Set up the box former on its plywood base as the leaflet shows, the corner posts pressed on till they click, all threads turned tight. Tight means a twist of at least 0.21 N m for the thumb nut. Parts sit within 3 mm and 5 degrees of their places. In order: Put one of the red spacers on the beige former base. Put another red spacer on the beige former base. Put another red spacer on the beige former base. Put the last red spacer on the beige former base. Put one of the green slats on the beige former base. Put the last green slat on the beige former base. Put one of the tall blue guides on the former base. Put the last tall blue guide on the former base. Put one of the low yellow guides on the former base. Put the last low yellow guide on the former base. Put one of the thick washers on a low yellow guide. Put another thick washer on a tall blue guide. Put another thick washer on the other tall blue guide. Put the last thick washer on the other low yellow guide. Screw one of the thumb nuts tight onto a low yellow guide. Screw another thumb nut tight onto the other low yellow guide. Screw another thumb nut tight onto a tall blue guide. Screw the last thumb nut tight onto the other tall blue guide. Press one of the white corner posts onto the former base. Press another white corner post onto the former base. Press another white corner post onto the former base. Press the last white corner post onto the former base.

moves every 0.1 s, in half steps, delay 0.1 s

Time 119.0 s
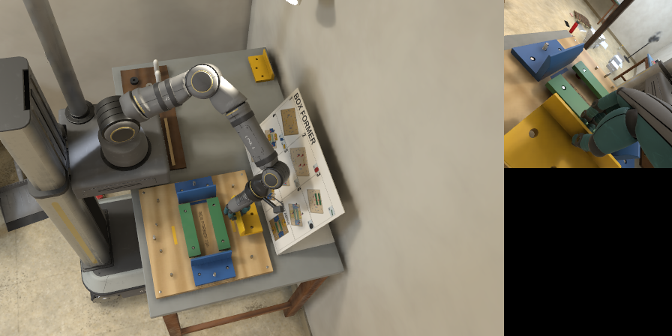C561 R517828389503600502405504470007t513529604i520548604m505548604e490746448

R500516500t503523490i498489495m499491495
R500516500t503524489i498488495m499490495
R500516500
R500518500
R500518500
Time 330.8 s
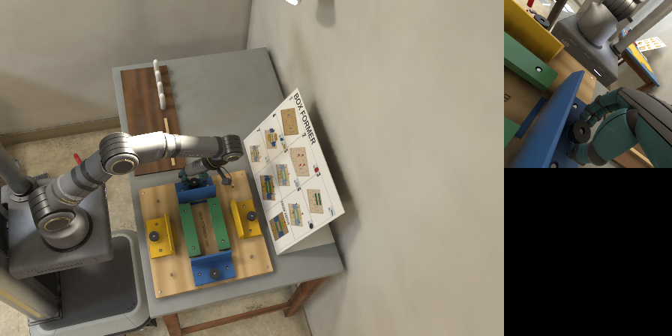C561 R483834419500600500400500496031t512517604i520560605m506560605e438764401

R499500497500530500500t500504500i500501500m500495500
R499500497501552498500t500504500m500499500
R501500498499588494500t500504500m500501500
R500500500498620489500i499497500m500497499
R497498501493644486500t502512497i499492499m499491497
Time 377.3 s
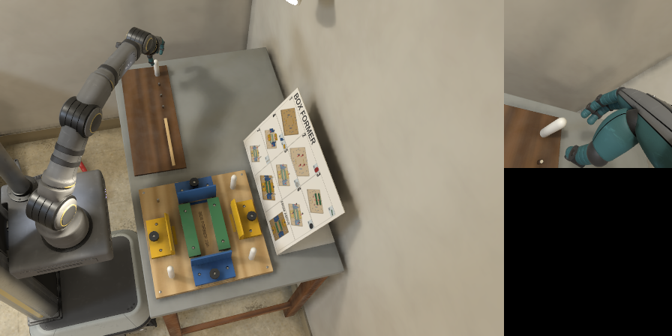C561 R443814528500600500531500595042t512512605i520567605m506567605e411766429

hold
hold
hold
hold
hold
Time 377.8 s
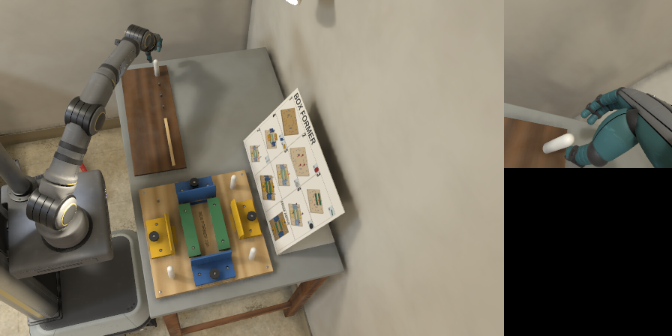C561 R441817532500600500530500595042t512512605i520567605m506567605e411770431

hold
hold
R502498497
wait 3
R502526497t500503500i500497500m500497500
R504554498t500509500i500491500m500491500
R504574498t500512500i500488500m500488500
R504572498t500512500i500487500m500488500
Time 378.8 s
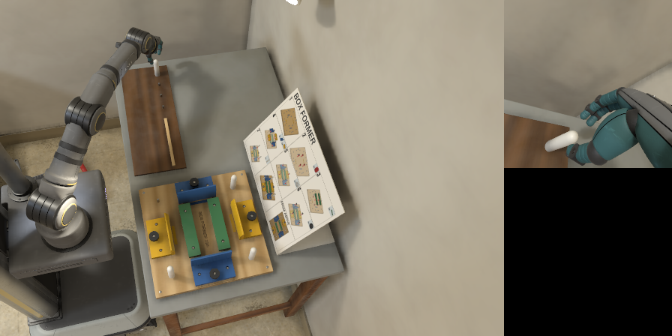C561 R442823531500600500530500595028t512519605i520559606m506559606e411770431

R501552498t500504500i500498500m499497500
Rt501505499i499496499m499497499
R501512498t500501500i500496500m500497500
Rt500501500i500498500m500499500
Rt501507498i500497499m500496499
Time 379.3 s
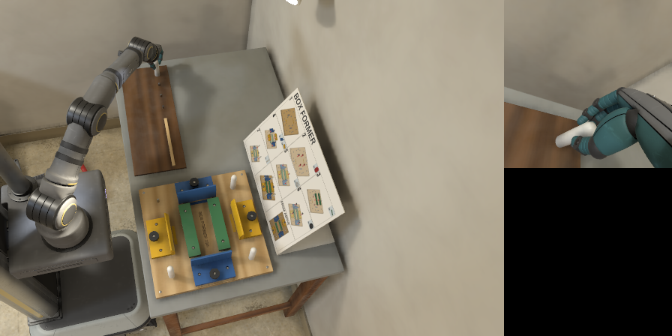C561 R442830531500600500530500595015t513525605i520552606m505553605e412771432

Rt501515495i499494497m500494497
Rt502518493i499492497m500492496
Rt501516494
Ri498492498m499491497
hold
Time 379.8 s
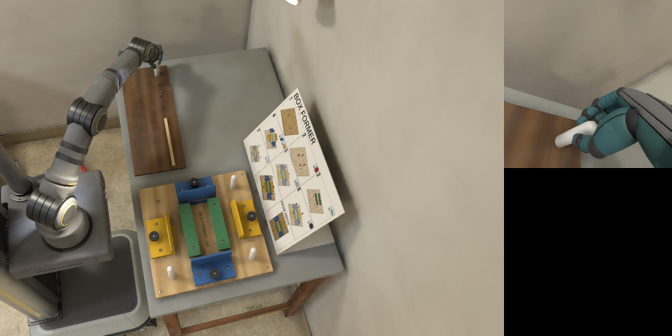C561 R442830531500600500530500595010t513529603i520551605m506552605e412771432

R501494498
R501474498t501510497i499495498m500494497
R502450494
R502428475500496500500
R507420447500492500500e495432453
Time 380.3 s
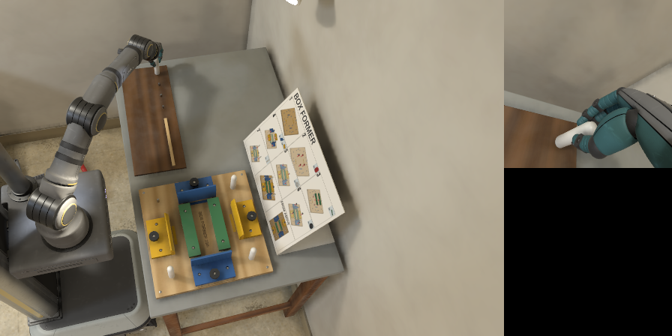C561 R442825531500600500530500595011t513528604i519551605m505552605e411769431

R512428407500484500500e497404421
R515444373500478500500e502394396
R516462350500474500500t501513496
R518474336500472500500t501515495i499494498m500493497
R519482332498470499500t501516494i499493498m500492497
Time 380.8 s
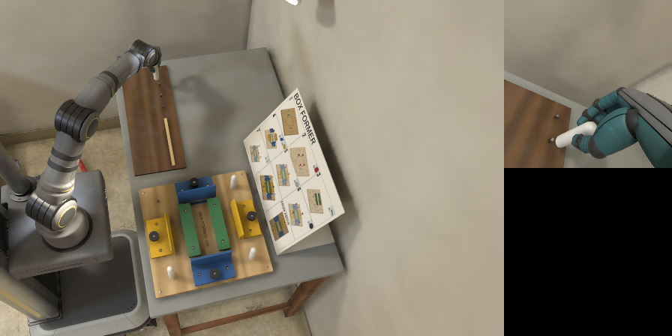C561 R444814509500600501517499598011t513528604i520551605m505552605e412751412

R519486332497470501500
R519490332497470501500
R519492332499470502500m499491496
R519494332499470502500
R519496332499470502500
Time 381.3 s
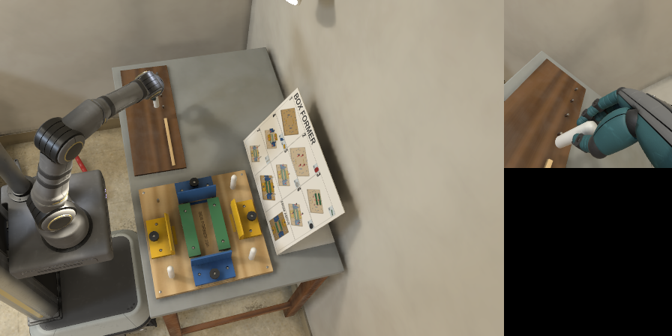C561 R448812478500600501498499600010t513529604i520551605m505552605e407741392

R519498332499470502500
R519498332499470502500
R519500332499470502500
R519500332500470500500
R519502332500470500500
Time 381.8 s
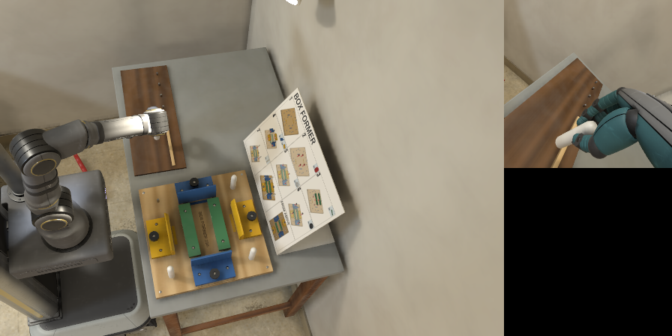C561 R451812446500600501479500598010t513529604i520551605m505552605e397738383

R519504332499470502500
R520510333499470502500
R521514336497470501500
R518522351499472502500
R515528370499476502500
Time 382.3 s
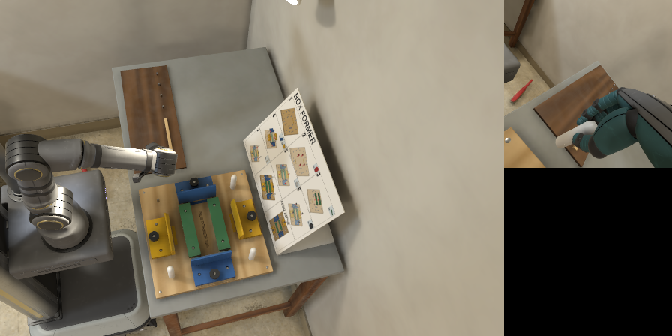C561 R454814419501600501463499593010t513529604i520551605m505552605e395738380

R510540406
R507546440497490501500
R504538469
R502524487t499509497i499495498m500493497
hold
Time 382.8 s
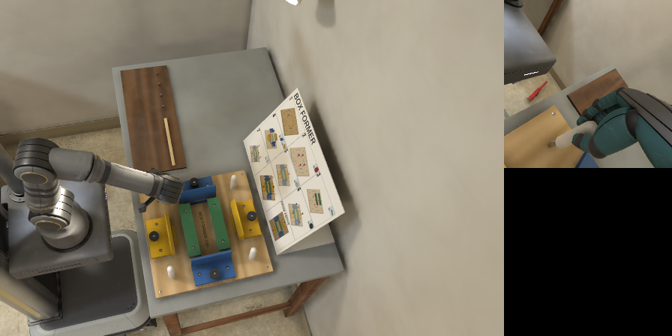C561 R456821404500600500455500589010t513528604i520551605m505552605e401738379

hold
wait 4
R502500501
hold
hold
R501506498503500502500
